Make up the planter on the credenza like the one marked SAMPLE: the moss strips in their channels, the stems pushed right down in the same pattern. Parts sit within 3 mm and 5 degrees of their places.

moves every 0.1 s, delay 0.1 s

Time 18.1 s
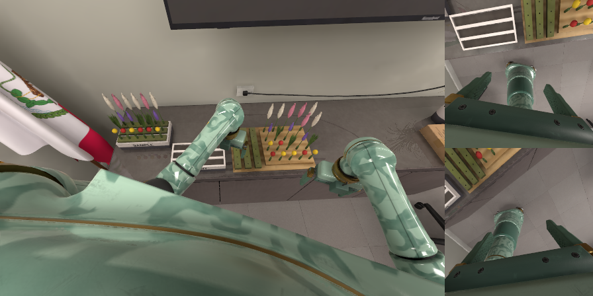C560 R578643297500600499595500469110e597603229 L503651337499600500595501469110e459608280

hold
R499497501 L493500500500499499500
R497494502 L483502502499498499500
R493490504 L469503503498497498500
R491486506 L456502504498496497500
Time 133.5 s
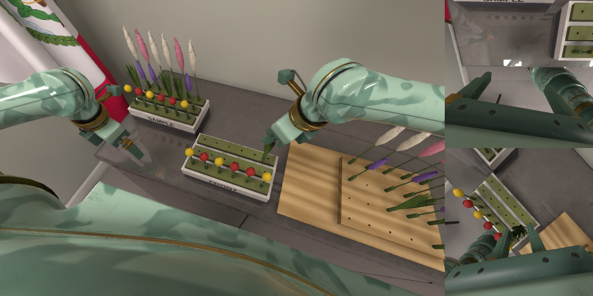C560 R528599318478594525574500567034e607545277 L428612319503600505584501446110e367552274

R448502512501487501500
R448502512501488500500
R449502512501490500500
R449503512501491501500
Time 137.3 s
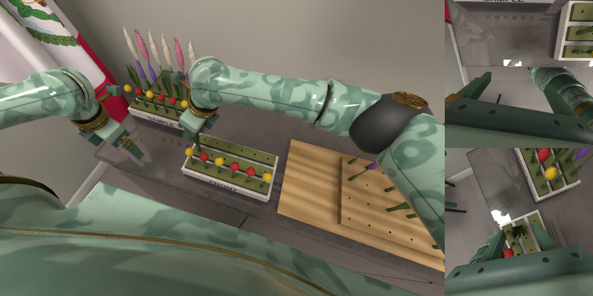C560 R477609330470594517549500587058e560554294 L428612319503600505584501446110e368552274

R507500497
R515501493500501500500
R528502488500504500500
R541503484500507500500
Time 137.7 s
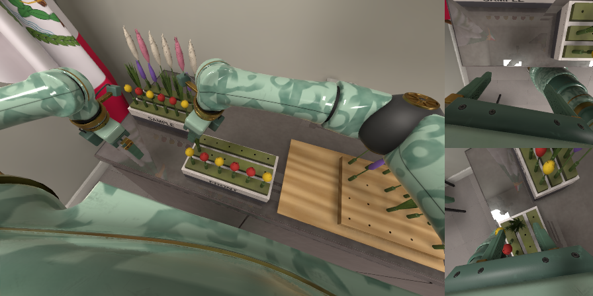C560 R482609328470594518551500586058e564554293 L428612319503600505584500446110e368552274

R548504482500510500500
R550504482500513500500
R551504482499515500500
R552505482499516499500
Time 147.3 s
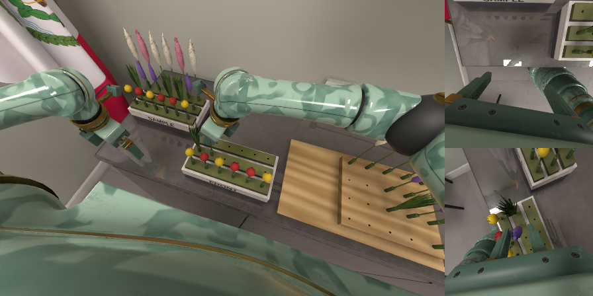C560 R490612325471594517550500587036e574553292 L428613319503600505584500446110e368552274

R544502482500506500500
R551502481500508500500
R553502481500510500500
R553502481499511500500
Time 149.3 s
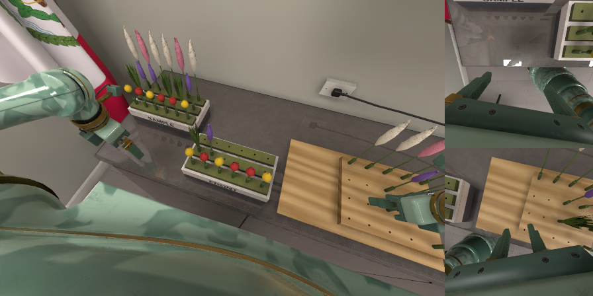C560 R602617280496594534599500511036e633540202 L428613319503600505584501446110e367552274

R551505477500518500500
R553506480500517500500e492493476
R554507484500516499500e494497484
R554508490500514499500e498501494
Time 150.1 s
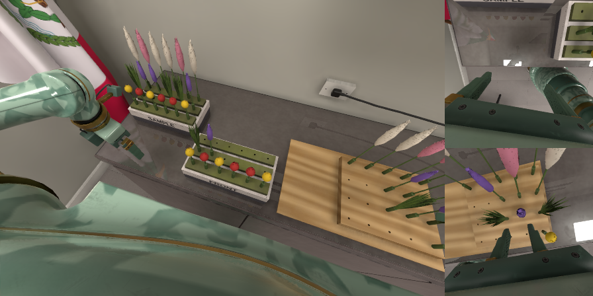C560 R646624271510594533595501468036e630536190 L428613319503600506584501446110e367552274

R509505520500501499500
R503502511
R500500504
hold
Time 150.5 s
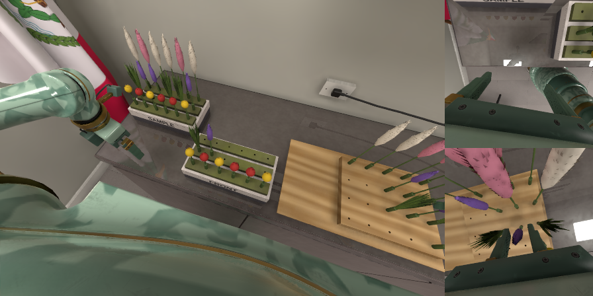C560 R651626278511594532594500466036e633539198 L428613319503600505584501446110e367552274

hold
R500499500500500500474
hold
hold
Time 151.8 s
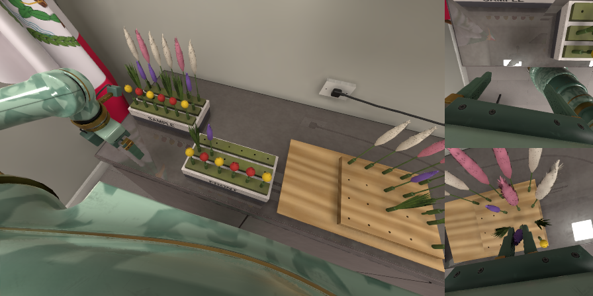C560 R650606278512594533594500466015e631535192 L428613319503600505584501446110e367552274

R486448500499496500500
R478451501499493500500
R469458503500490501500e501502502
R460468505500487501500
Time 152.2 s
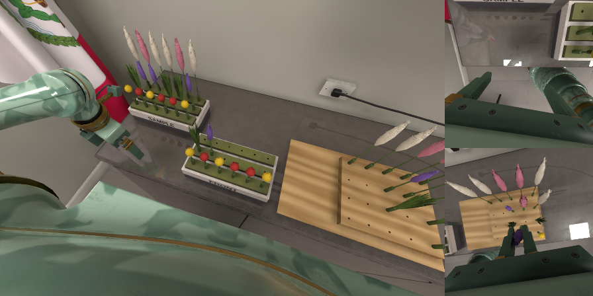C560 R644583278510594533596499473015e629533188 L428613319503600505584501446110e367552274

R452479508500485500500
R447491511500483500500
R445500514499482500500
R446506516499483501500
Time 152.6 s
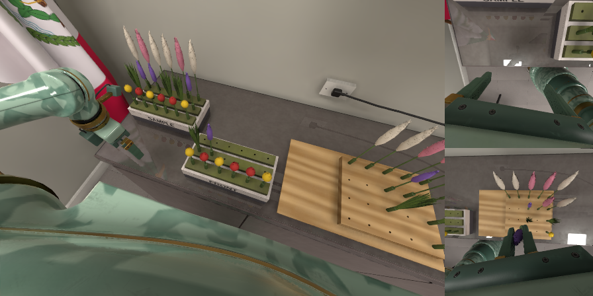C560 R624573282503594535600499494015e631533192 L428612319503600505584501446110e368552274

R447510517500484501500
R448513517500485501500
R448514517500485500500
R449515518501486500500e504505544
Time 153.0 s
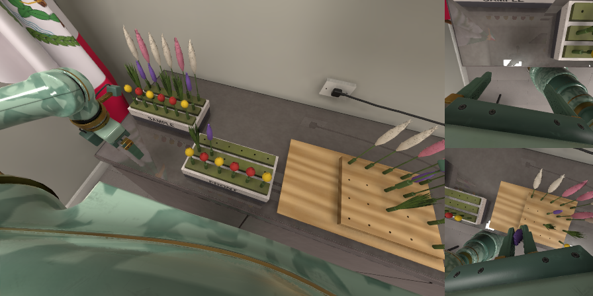C560 R600577289494594533598500519015e634535205 L428612319503600505584501446110e367552274

R450515518501488501500
R450514518500489501500
R449514519500489500500
R449514519500489500500
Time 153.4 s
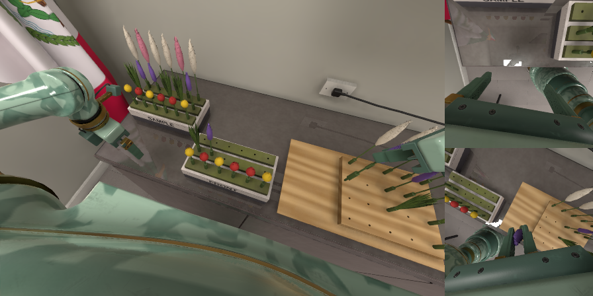C560 R578584296487594531593500538015e634537227 L428612319503600505584501446110e367552274

R449514519500490500500
R450513518501490500500
R450512518501489501500
R450513517500488501500
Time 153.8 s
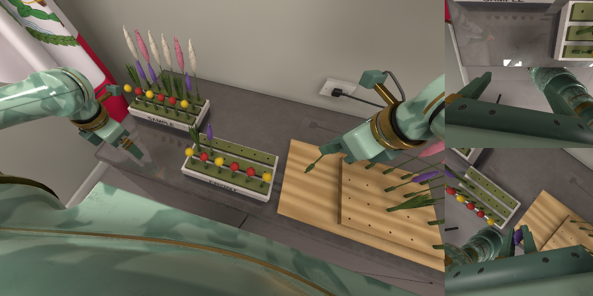C560 R555590304483594529585500552015e627542252 L428612319503600505584501446110e367552274

R449514517500486500500
R449513518501484500500
R449512517501484500500
R449512516500484500500
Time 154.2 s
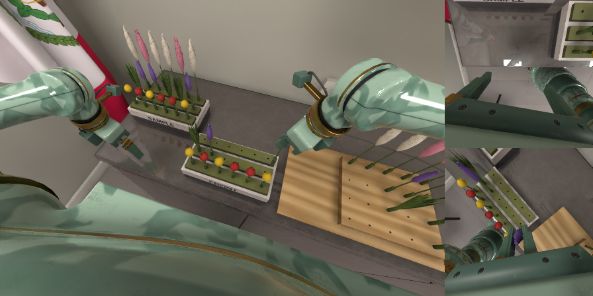C560 R533596312477594524572500569015e613547271 L428612319503600505584501446110e368552274

R450512516500484501500
R451512515501486501500
R454512515501489500500
R466509512501494500500
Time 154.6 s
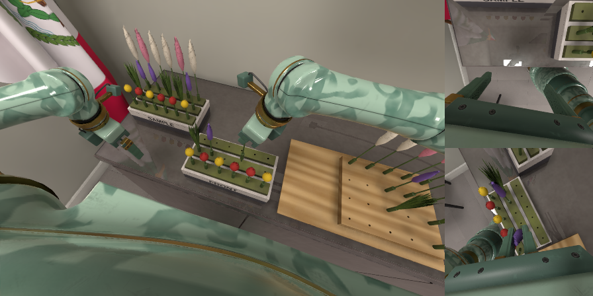C560 R510601318471594518554501584015e594553284 L428612319503600505584501446110e367552274

R478506508
R490502504
hold
R501500500500500500500
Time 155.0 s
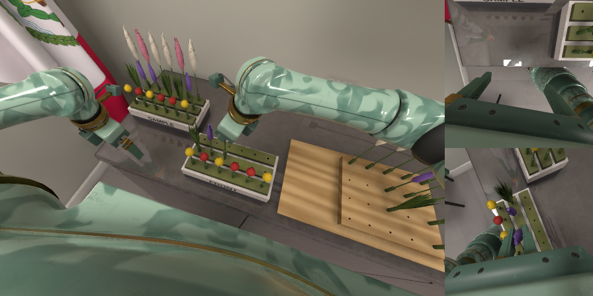C560 R499604322470594517550500587015e584555289 L428612319503600505584501446110e368552274

R501500500
hold
R500501500
R500503500
R500505500
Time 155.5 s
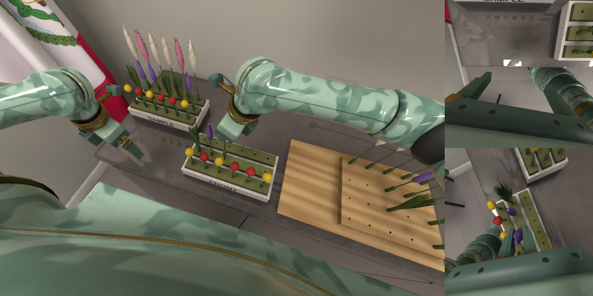C560 R499605322470594517550500587015e584555289 L428612319503600505584501446110e368552274

R501505500
R500505499
R500505499
R500505500
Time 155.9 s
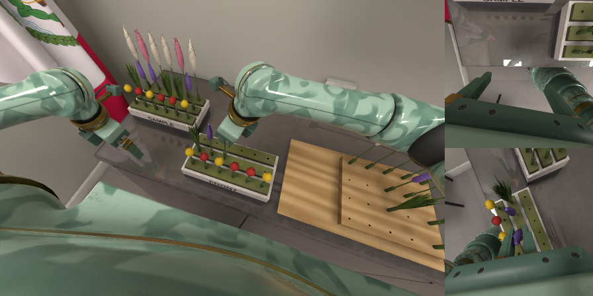C560 R499607322470594517549500587015e583556288 L428612319503600505584501446110e367552274

R501505500
R501505500
R501505500
R500505500
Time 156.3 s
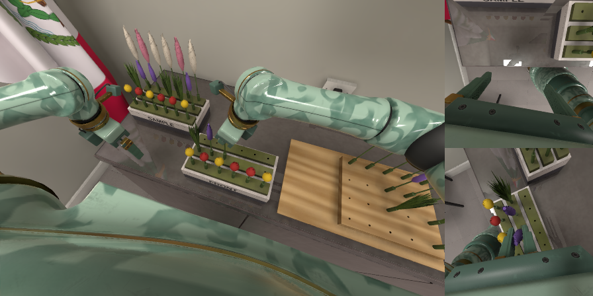C560 R499609322470594517549500587015e583558288 L428612319503600505584501446110e367552274

R500505500
R500505500
R500504499
R500500500
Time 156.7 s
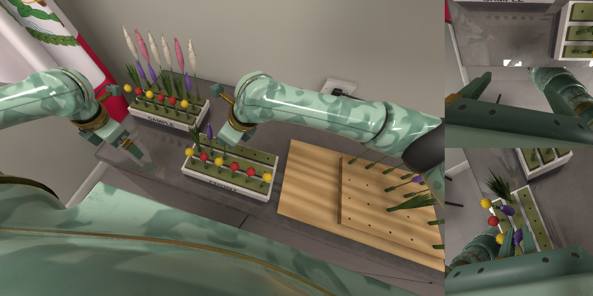C560 R499611323470594517550500587016e583560287 L428612319503600505584501446110e367552274

R500500500
hold
hold
hold
hold
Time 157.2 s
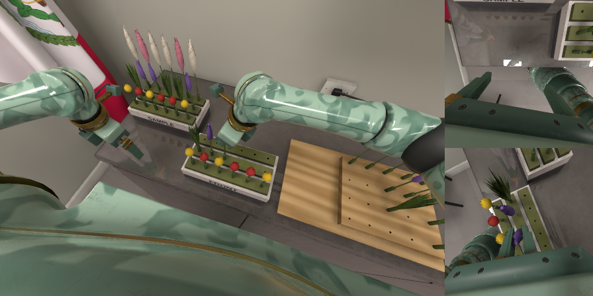C560 R499611323470594517550500587015e583559287 L428612319503600505584501446110e367552274

R500500500500500500540
R500500499500500500540
R500499499500500500528
hold
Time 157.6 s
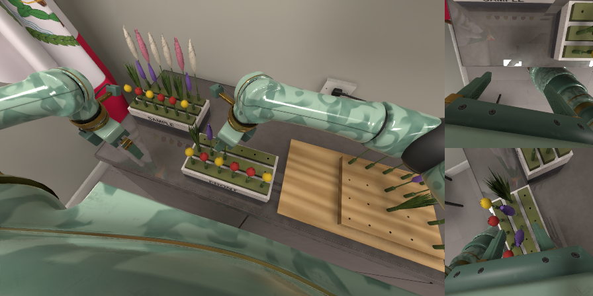C560 R499612322470594517550500587055e583559287 L428612319503600505584501446110e367552274

R501499500
R507498498
R516497496
R530494492500501500500
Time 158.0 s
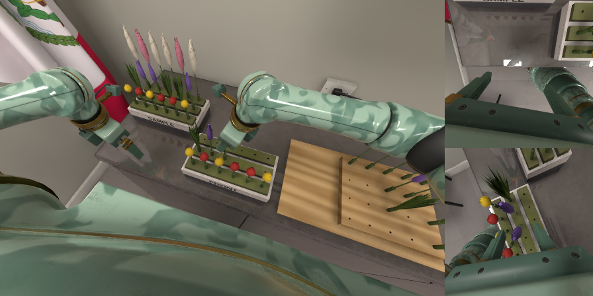C560 R501611322470594517550500587057e585559287 L428612319503600505584501446110e368552273

R542492489500503500500
R548491486500505500500
R550492485500506500500
R551492484500508500500
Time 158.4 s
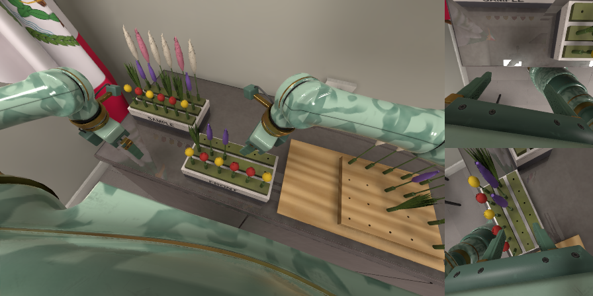C560 R520608317471594519554500584057e600557280 L428612319503600505584500446110e367552273

R550493484499510500500
R550494484499511500500
R551495484500512500500
R551496483500514500500
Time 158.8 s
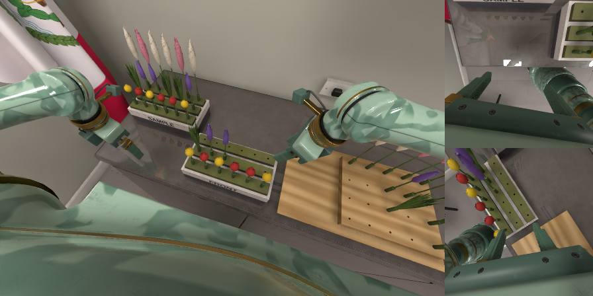C560 R542605310474594523566500575057e618553264 L428612319503600505584500446110e367552273

R552496482499515500500
R551496481499516499500
R551496480500518499500
R550496480500518500500
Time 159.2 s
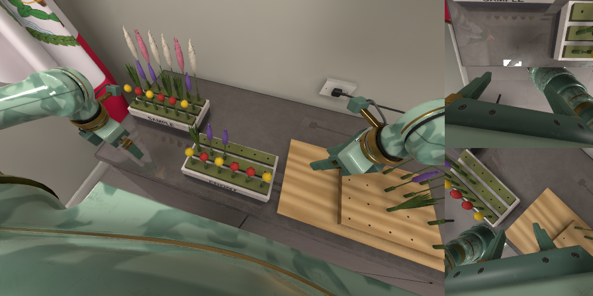C560 R565603302480594528582500557057e630549243 L428612319503600505584500446110e367552273

R550496480499518500500
R550497480499517500500
R550497480500517500500
R550498480500517500500
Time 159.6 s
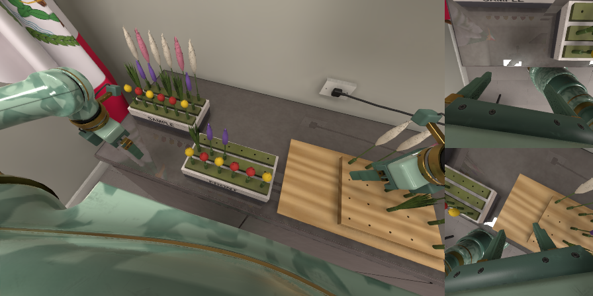C560 R587601294488594532594501533057e635543219 L428612319503600505584500446110e367552273

R550498480500517499500
R550500480500517499500
R550501480500517500500
R550505482500517500500
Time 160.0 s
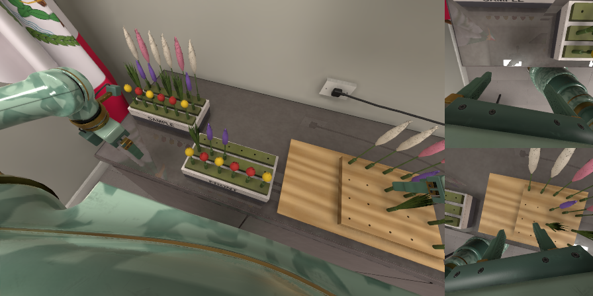C560 R610601285497594534600500507057e633537200 L428612319503600505584500446110e367552274

R549510484500516500500
R545517489500514500500
R537524495499513500500
R526531502500510499500
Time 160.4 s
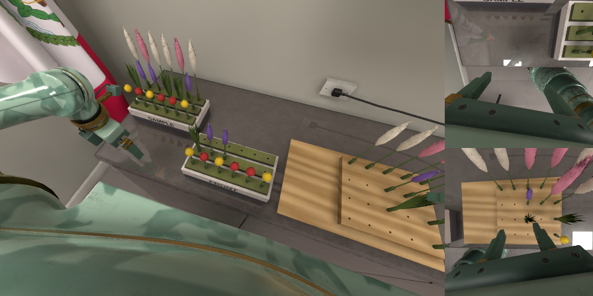C560 R630607279505594534599501484057e630533191 L428612319503600505584501446110e367552274

R516536508500506499500
R506531510500503500500
R501523509
R499512505
